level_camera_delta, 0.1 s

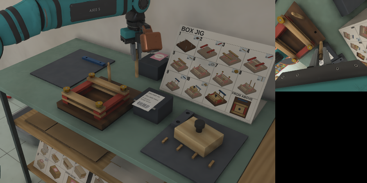R -9 527 1076, 1 100 -1, 90 0 44, 13. Base. Camera 730, 0 54 84, 100 1 0

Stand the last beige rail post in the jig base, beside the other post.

R465530524500499500487 B500500500
